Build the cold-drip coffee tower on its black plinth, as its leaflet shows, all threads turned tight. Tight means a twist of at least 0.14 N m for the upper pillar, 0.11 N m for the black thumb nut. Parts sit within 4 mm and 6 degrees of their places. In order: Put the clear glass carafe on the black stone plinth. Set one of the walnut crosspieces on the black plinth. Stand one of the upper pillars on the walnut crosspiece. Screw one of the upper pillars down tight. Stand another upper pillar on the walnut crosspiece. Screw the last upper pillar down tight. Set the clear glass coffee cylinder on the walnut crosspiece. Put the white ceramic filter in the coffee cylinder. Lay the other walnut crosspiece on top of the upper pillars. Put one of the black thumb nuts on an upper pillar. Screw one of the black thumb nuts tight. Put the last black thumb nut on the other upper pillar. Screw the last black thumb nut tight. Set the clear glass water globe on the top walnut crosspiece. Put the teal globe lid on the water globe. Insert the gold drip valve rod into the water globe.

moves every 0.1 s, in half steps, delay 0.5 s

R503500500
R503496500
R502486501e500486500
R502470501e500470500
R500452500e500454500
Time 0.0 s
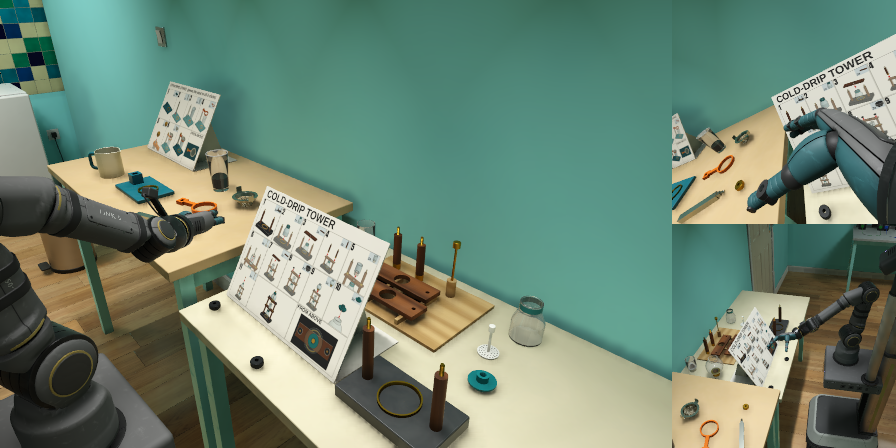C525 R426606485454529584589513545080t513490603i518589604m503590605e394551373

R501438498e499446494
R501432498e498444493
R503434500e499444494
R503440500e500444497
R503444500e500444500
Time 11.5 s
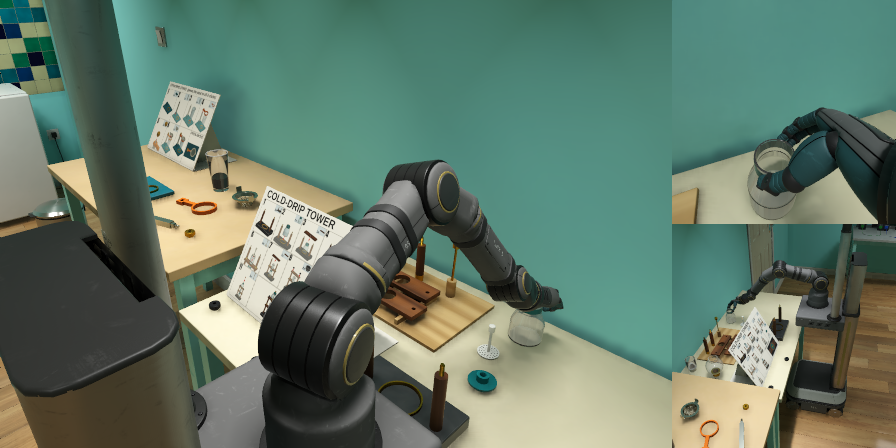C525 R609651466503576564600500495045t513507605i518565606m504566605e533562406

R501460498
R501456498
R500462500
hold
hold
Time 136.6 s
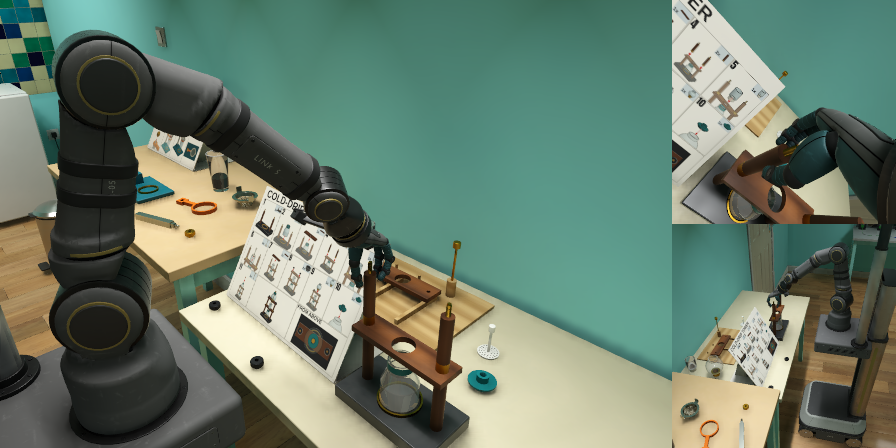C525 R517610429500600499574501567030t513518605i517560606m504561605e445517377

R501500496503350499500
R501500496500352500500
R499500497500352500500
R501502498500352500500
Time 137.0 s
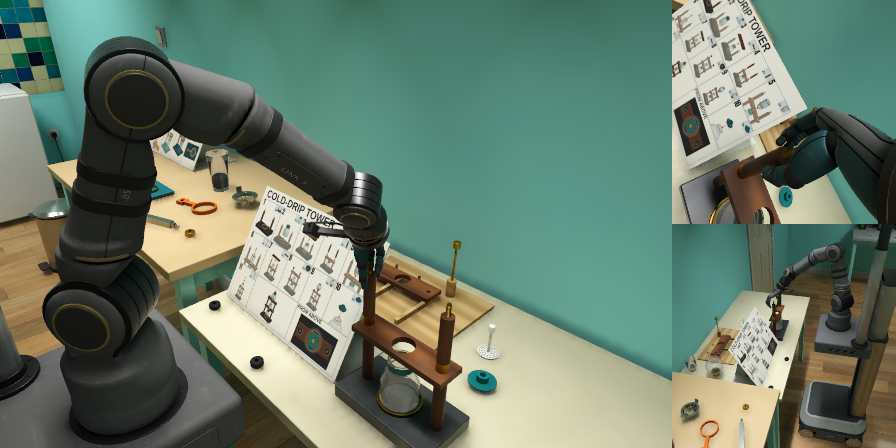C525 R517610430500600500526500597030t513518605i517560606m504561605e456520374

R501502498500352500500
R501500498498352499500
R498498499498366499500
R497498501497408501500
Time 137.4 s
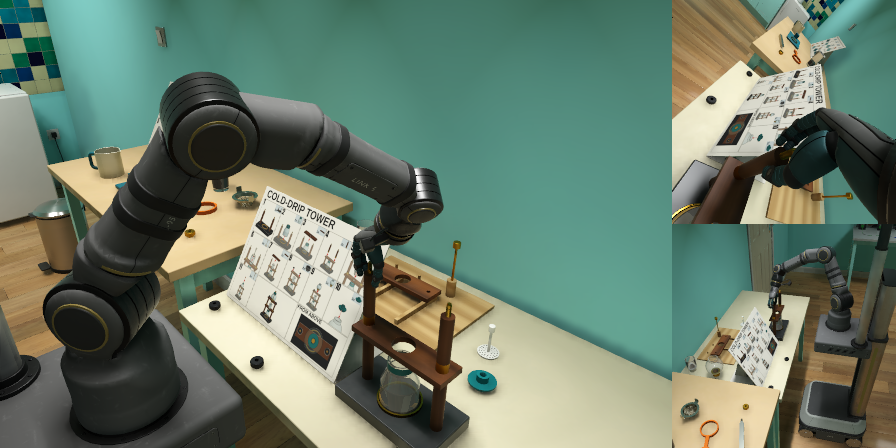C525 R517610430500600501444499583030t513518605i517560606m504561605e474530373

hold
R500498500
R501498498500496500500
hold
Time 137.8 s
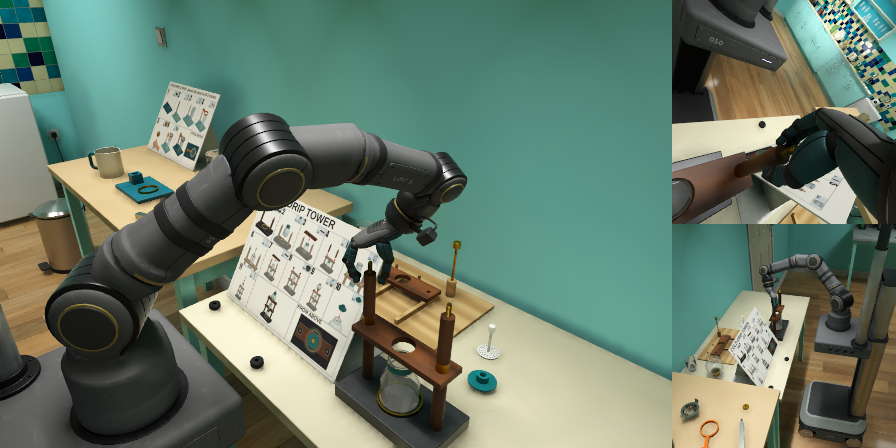C525 R517610430500600501401500514030t513518605i517560606m504561605e485542382

hold
R502500501500502500500t500501500i500497500m500499500
R502500501498504499500t500505500i500494500m500495500
R503500499498506499500i500494500
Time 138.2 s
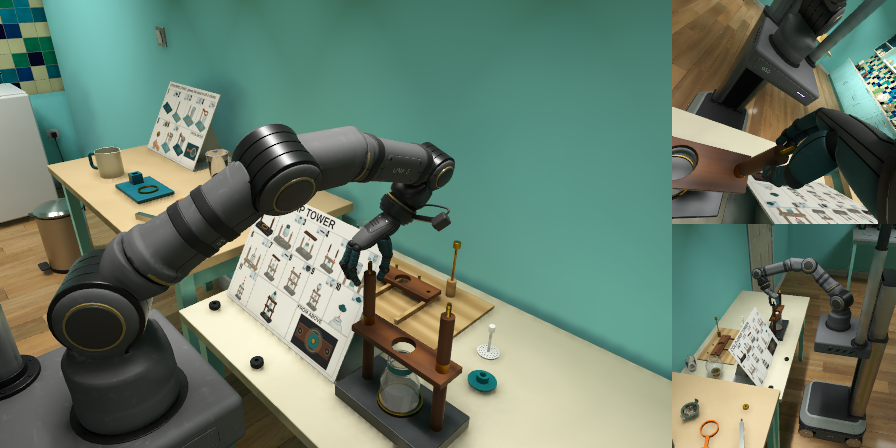C525 R517610430500600500403500475030t513518605i517560606m504561605e486546388

Rt500505500i500495500m500495500
R501498498500506500500t500501500m499500500
Rt501510498i500492498m500498499
R500498500500506500500t502520493i500486495m500494498
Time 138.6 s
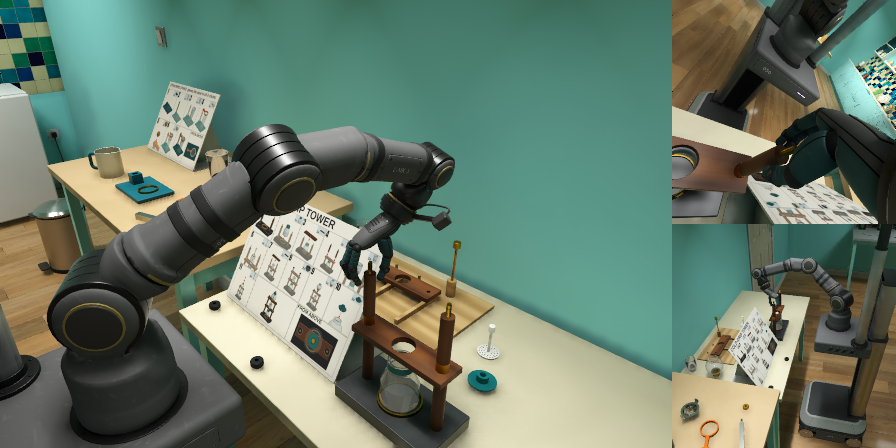C525 R517610430500600500403500474028t513518605i517559606m504560605e486546388

R500500500500512500500m500494498
R500500500500550500500t502518494i499486495m500495499
R498498499501594498500
R500498500501628498500
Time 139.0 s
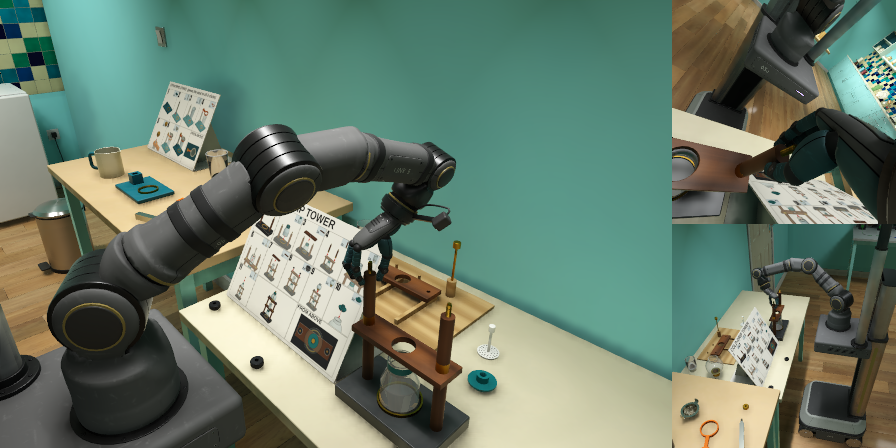C525 R517610429500600500403500477020t513522605i517554606m503556605e486546388

R500498500502642501500t502515495i499489496m500499499
R500498500502648501500t503513496i499490497
R500498500502648501500t502509498i500493498m500501500
R500498500500648500500t502506499i500495499m500502501
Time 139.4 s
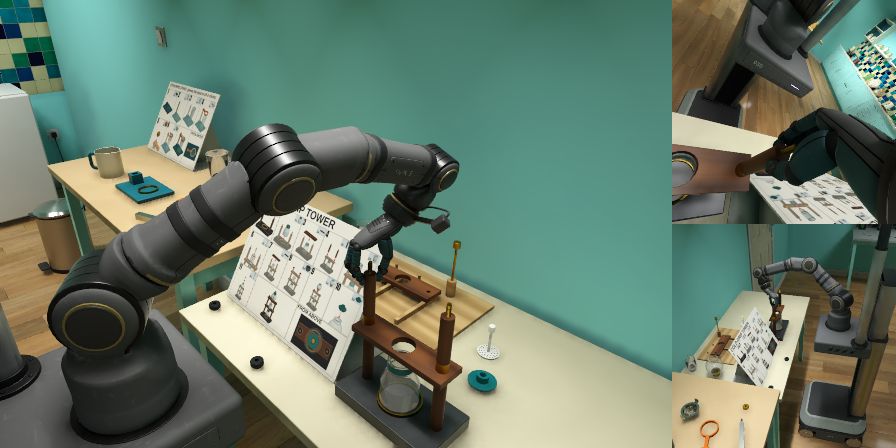C525 R518610430500600500400500491014t512525604i518553605m503551604e486545386

R500500500500648500500t503507498i500494498
R500500500500648500500t503508498
R501500498500648500500t503509498
R501500498500642500500t504511497i499494498m500499499
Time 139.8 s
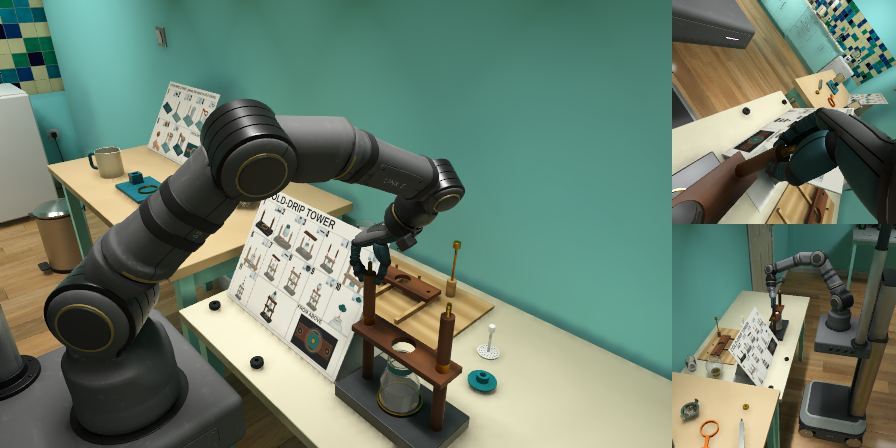C525 R518610430500600500417500556015t512524604i518552605m503551604e480536376

R499500497500636500500t504513497i499492498
R501500498501614498500i499491497m500498499
R500498500501586498500t504513496i499489496
R501500503501564498500t504511497i499489497
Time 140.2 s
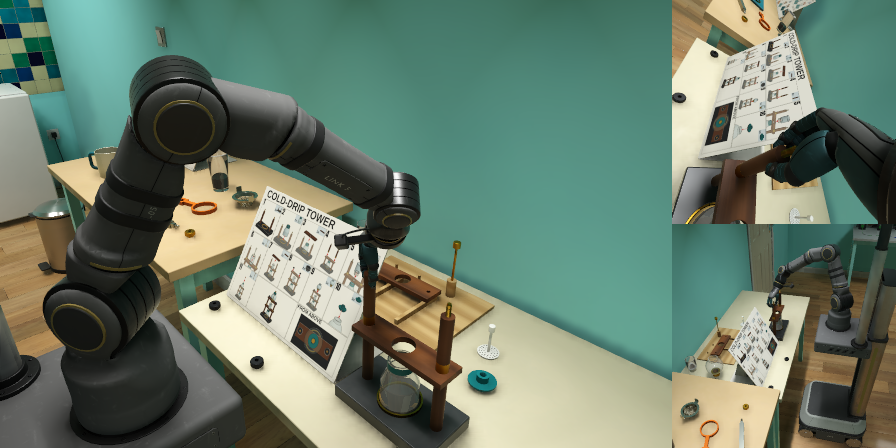C525 R518610430500600500497500600017t512523604i518552605m503553605e465524372

R501500503500552500500t503510497
R501500503500550500500
R499500502500550500500i499490497
R499500502500556500500t502509498m500499500
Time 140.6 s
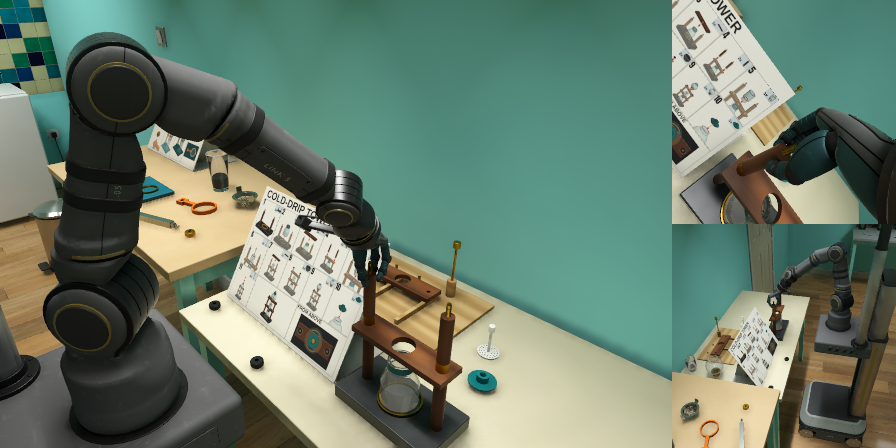C525 R518610429499600500565501576015t512525604i518554606m503553604e449518376

R502500501498564499500t503508498
R502498501498572499500i500491497
R503498499498576496500t503507498e505504529
R503498499499594497500
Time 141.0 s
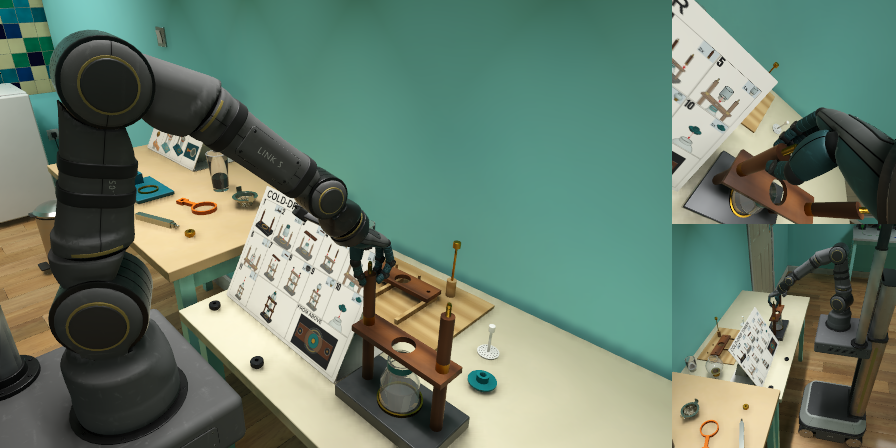C525 R518610429499600500585501552015t513525604i518554606m503553604e445517378

R503498499498616499500
R503500499498636499500t503509498i499490497
R500500500498646499500t503510497i499490497
R500500500498648499500t503511497
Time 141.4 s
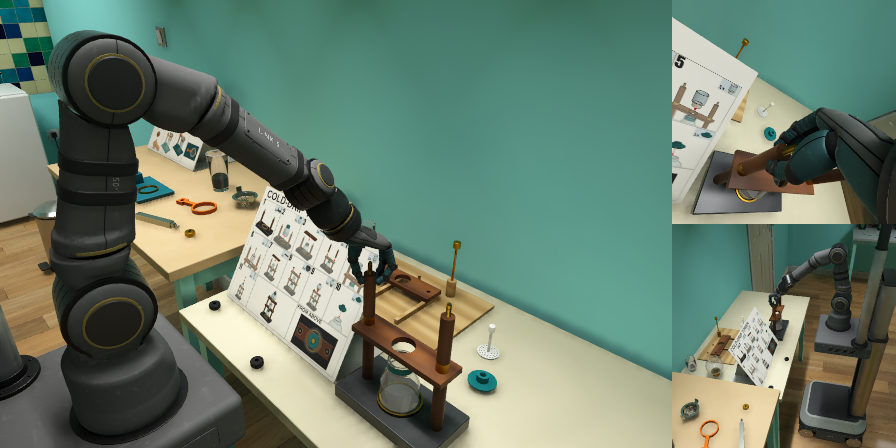C525 R517610429499600500598501519015t513525604i518554606m503553604e444517380

R499500502498650499500
R499500502499650502500
R499500502499648502500
R499500502499648502500
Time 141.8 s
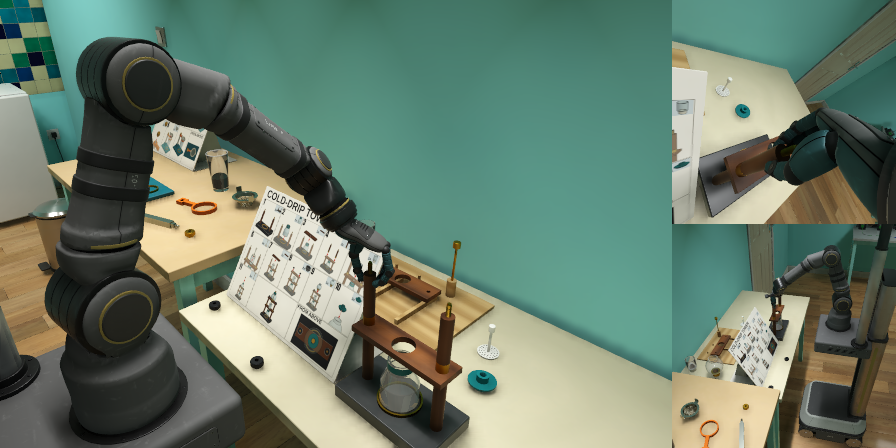C525 R518610429499600501594501466016t513524604i518553605m503552604e447519388

R499500502499644502500
R499500502501610503500
R500498500501566503500t502510498i499491498
hold
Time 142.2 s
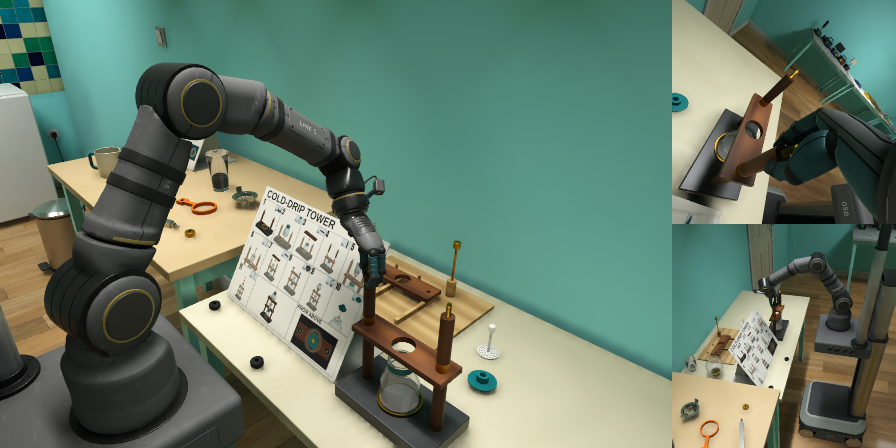C525 R518610429501600500528500404016t513524604i518553605m503552604e456528402

R500498500500508500500
R500500500t501507498i500493497
Rt501505499i500494498m500501501
Rt501503499i500496499m500501500
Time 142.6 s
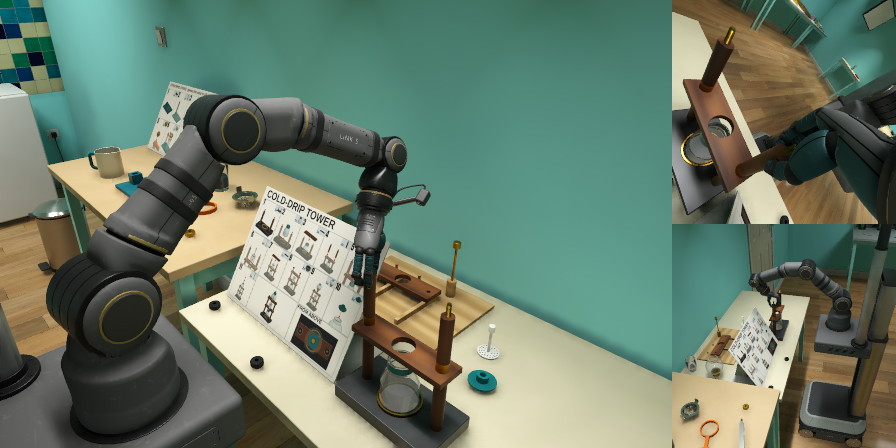C525 R517610429500600500456500410015t514524604i518553606m503552604e467539409

R500500500500498500500t500501500i500499500m500500499
R500500500500480500500t500499500i499500500m500500499
R500500500500438500500t500499500i499501500m500501500
R500500500500396500500t500498500i500502500m500503501
R501498498500368500500t500497500i500503500m500503501
R501498498500358500500t500495500i500508500m500506501
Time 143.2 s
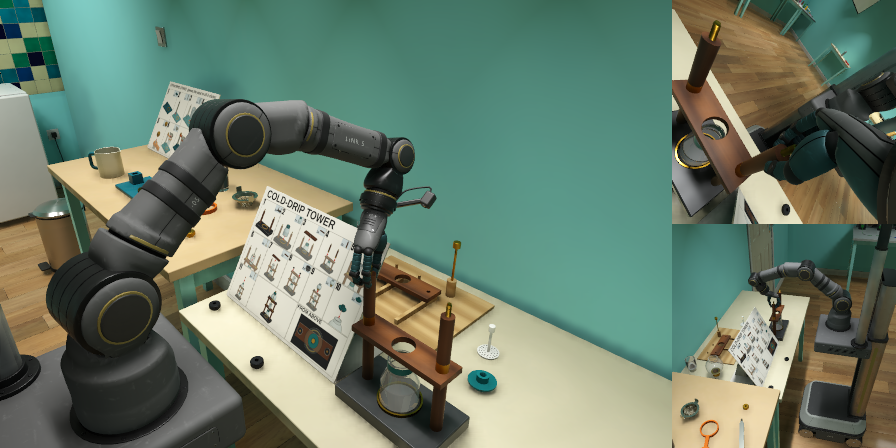C525 R517610429500600500450500414017t514524605i518554606m503553605e468540409

R501498498500356500500i500506500
R500498500500354500500t499498500i500503499m500504500
R500498500500354500500
R500500500500354500500i501499499m500501500
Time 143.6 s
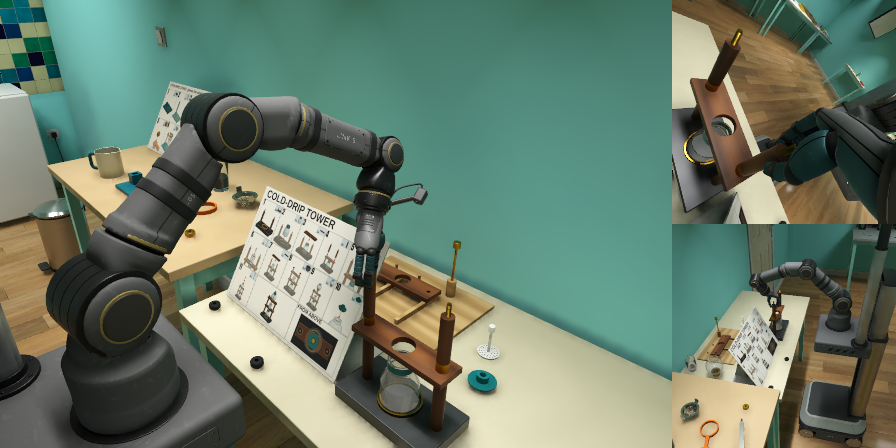C525 R517610429500600500474500403020t514522605i517556606m503554604e465537409

R500500500500356500500
R500500500500362500500
R500500500501380498500
R499500502501398498500
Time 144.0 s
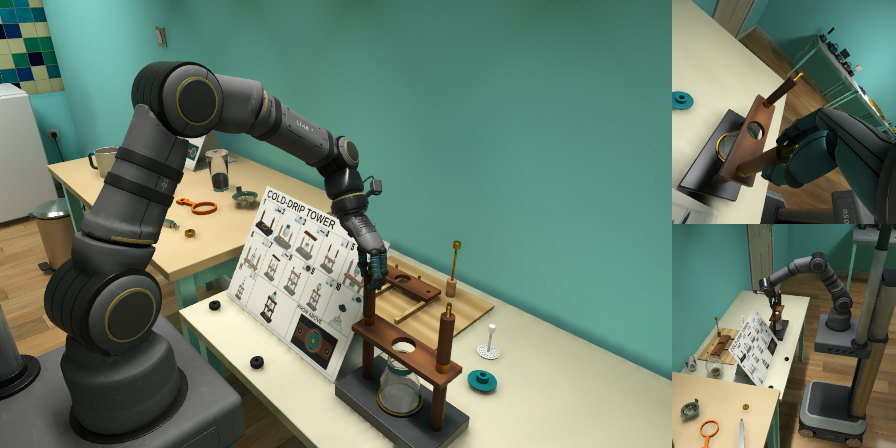C525 R518610429500600500552500414030t513518605i517562606m503559605e454526400

R499500502500410500500
R500500500500424500500
R503498499500436500500
R504498501501446498500
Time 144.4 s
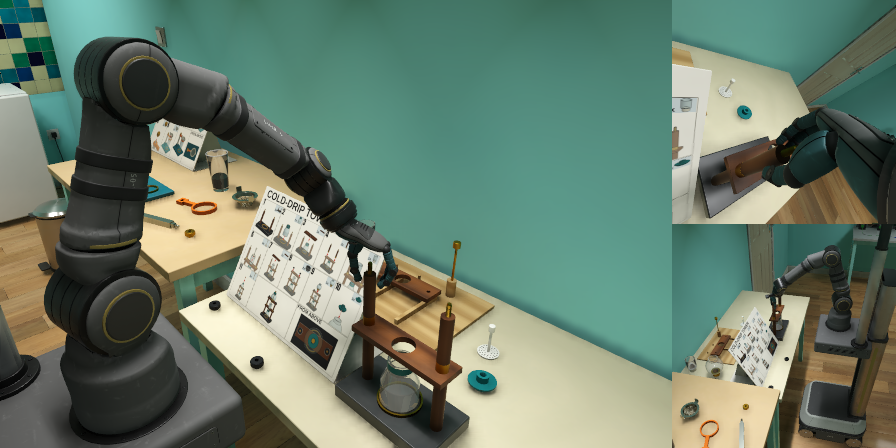C525 R518610429500600500598500479030t513518605i518561605m503560605e446519387

R504498501501450498500
R504498501501452498500
R502498501500452500500
R501498503500438500500e529504485
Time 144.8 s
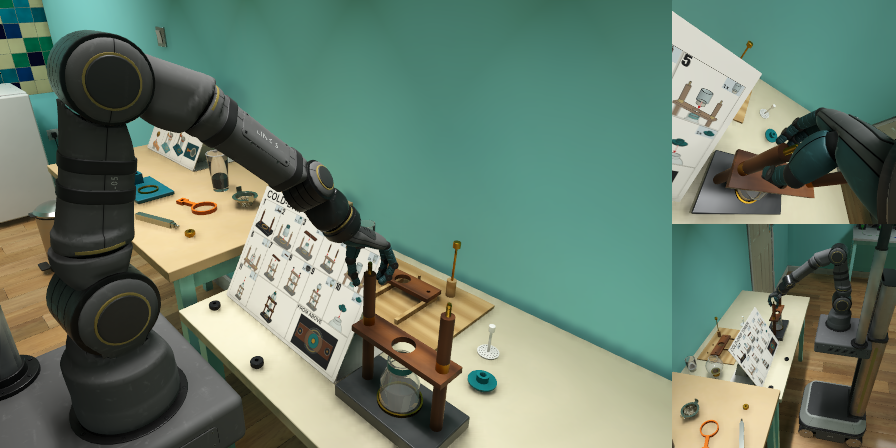C525 R517610429499600500596501528030t513518605i518561605m503560605e443517380

R501500503500420500500
R502498504503402499500
R503496502503384499500
R503498502503370499500
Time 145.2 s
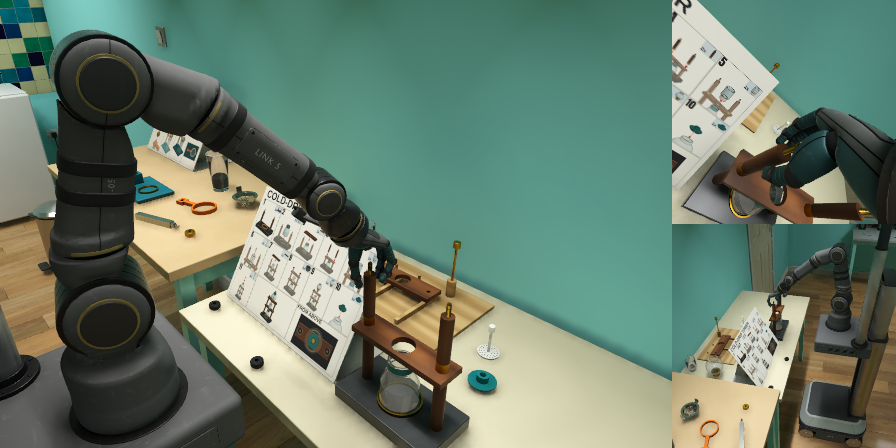C525 R517610429500600500581500559030t513518605i518561605m503560605e444517378

R502500501503360499500
R501500498500356500500
R501500496500356500500
R499500497500356500500
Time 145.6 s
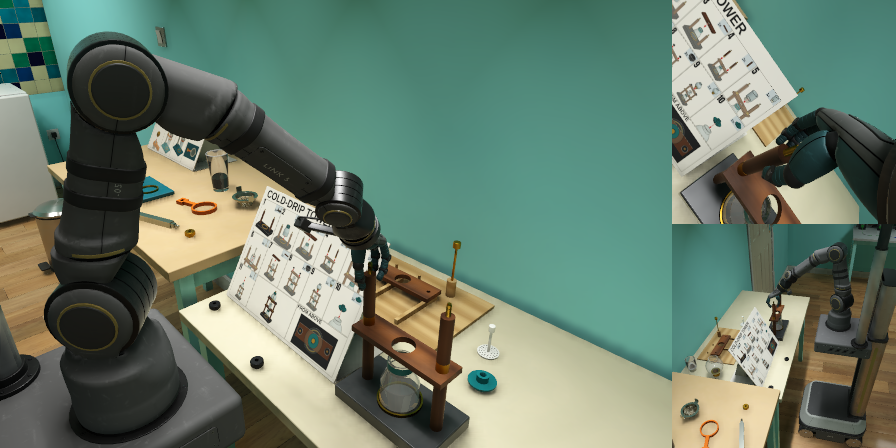C525 R517610429500600499552501586030t513518605i518561605m503560605e450518376

R499502497500356500500
R499502497499362502500
R501500498499402502500
R501498498499446502500
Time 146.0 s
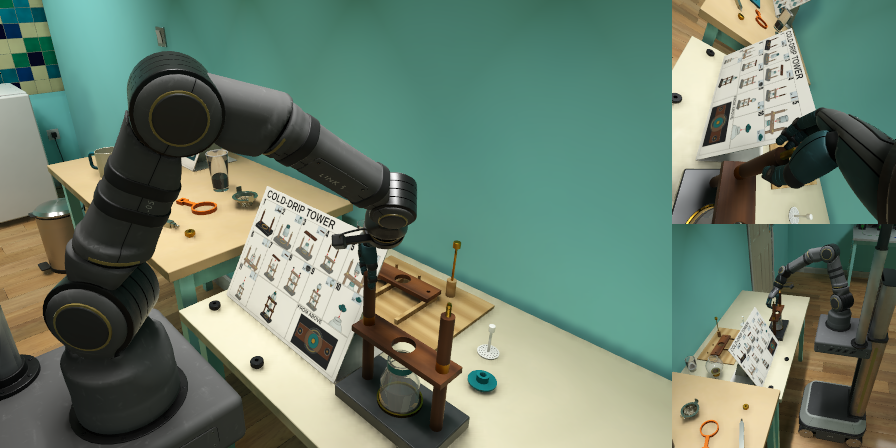C525 R517610430501600500489500599030t513518605i518561605m503560605e465524374

hold
hold
hold
R500500500
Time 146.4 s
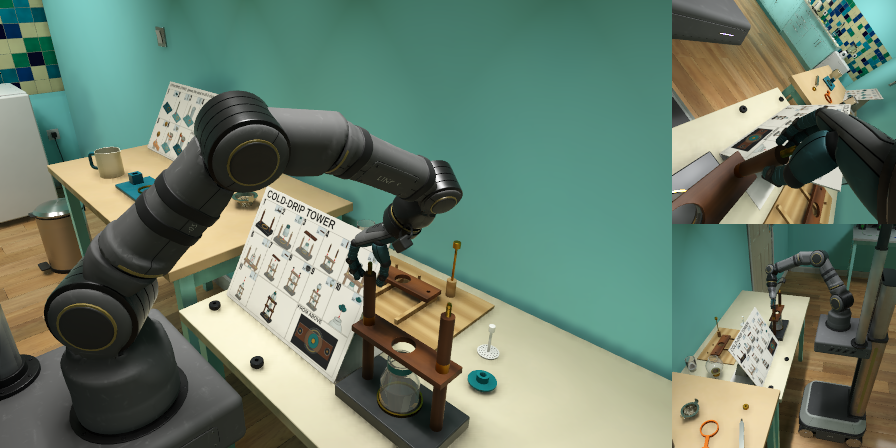C525 R517610430501600501420500560030t513518605i518561605m503560605e480536379

Rt500506499i500496500m500495500
R500500500498502499500
R500500500498504499500t500505500m500495500
R500500500498506499500t500501500i500496500m500496500
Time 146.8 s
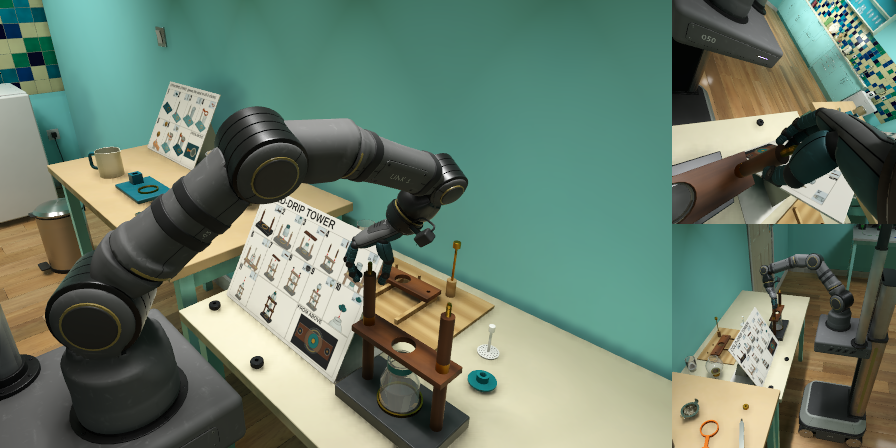C525 R517610430500600501405500530030t513518605i518561605m503560605e483539382

Rt500498500
R500498500500506500500t500501500i500501500m501500500
Rt501510498i499497499m500498499
R500498500500506500500t502522493i499489496m500494497
R500500500500530500500t504532486i499481493m500490496
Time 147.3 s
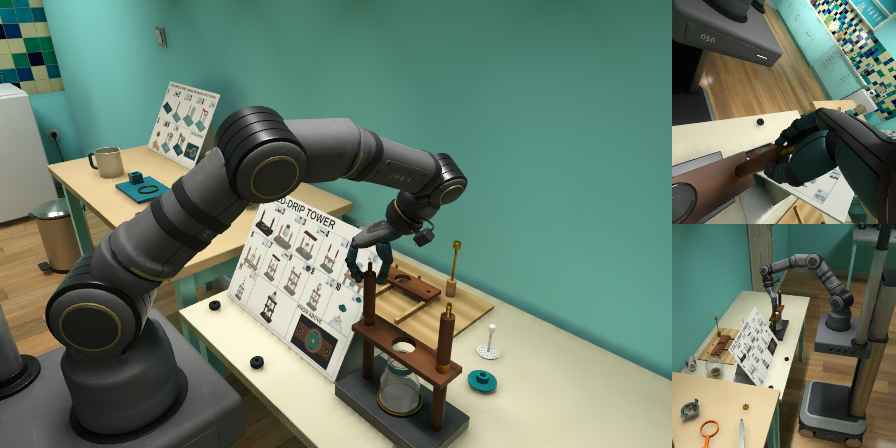C525 R517610430500600500405500531021t513522604i518557605m503555605e483539382

R499500502500574500500t504529488i499483494
R497498501500614500500t504527488
R497498501500638500500t504525489i500485494m501495498
R499498502502648501500t503522492i500488496m501496499
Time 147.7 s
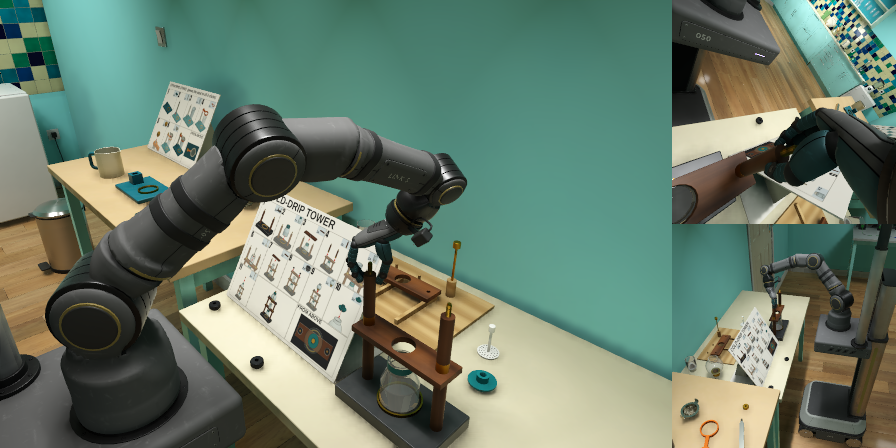C525 R518610430500600500406501534017t513524604i518554605m503553605e482539382

R499498502503652499500t503518494i500491497m500498499
R499500502501652498500t503515496i499493498m500499500
R500500500500652500500t503512497i500496499
R500500500500638500500t503509497i500497499m500501500
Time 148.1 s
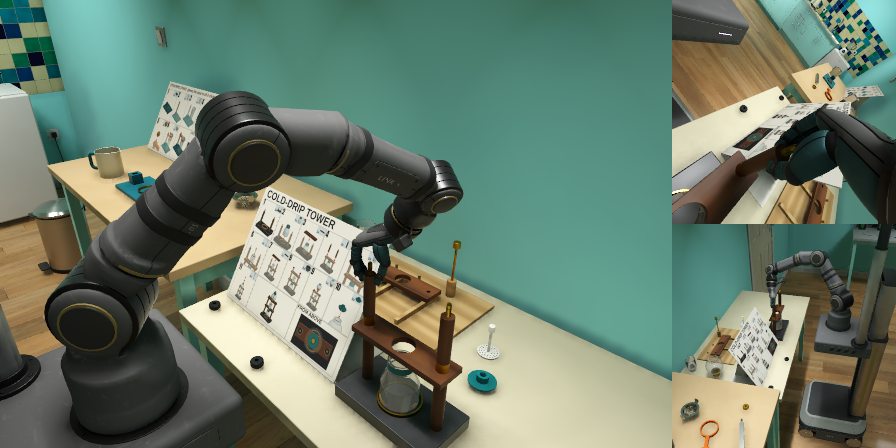C525 R518610429501600499427501568013t512525604i517553604m503550604e478534378

R500500500503612499500t503508498i500498500
R500500500501586498500t503507498
R500500500500570500500t504511497i499495498m500498499
R500500500500564500500t504515495i499491497m500496499
